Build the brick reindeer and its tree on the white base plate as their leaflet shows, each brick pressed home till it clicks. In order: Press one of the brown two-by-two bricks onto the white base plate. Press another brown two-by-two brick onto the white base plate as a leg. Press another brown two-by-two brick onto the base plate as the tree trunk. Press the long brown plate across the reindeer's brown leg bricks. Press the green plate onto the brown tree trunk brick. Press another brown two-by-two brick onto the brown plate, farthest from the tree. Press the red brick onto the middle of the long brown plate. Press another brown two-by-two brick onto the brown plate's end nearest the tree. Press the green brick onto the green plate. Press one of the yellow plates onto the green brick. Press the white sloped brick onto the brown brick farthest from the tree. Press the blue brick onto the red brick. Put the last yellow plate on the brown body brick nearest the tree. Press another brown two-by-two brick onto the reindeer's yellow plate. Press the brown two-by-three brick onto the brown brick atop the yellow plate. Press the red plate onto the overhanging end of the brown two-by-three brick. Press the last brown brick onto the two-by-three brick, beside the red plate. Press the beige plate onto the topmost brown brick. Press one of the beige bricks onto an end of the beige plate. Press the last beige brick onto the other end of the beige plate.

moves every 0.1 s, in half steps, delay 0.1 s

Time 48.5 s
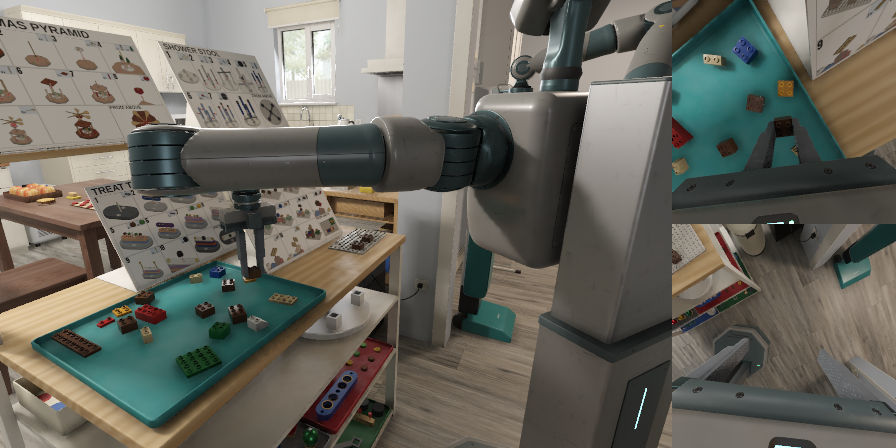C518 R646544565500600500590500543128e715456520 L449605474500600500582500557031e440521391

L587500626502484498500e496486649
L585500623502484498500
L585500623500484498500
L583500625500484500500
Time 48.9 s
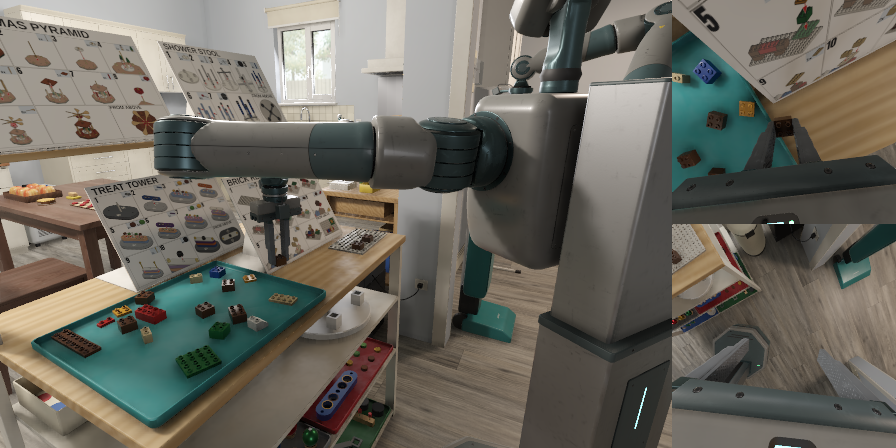C518 R646544565500600500590500543128e715456520 L462605494500600500576500565031e439519415

L585500625500484500500
L585500625502484500500
L585500623502484500500e543500639
L585502623502484500500e552500636
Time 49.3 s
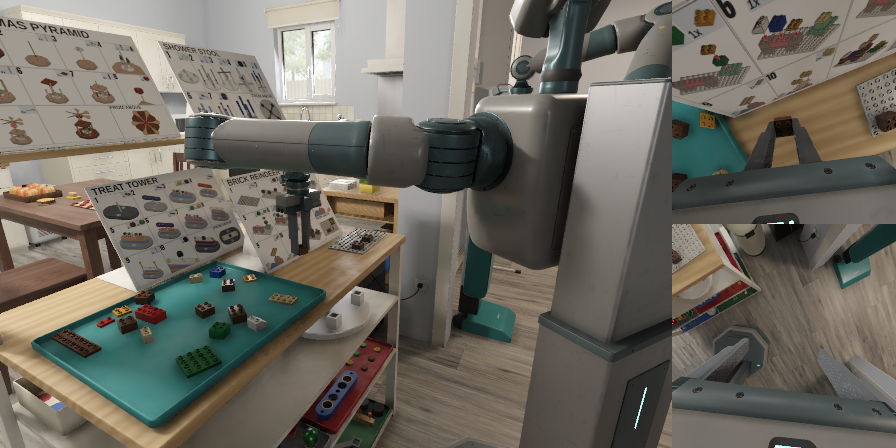C518 R646544566500600500590500543128e715457520 L475606515500600499570501571031e443518439

L585500623502484500500e562500638
L583502625502484500500e569504634
L583500625502484500500e574506627
L583502625502486500500e582512622
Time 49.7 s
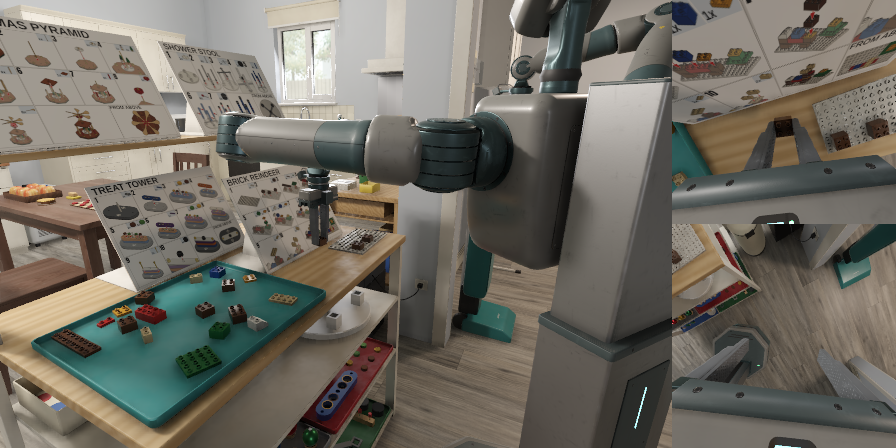C518 R646544566500600500590500543128e715456520 L490606538500600499562501578031e455518467

L584502623502484500500e589514618
L584500623502484500500e596516613
L584500623504484501500e605514611
L582500620504484501500
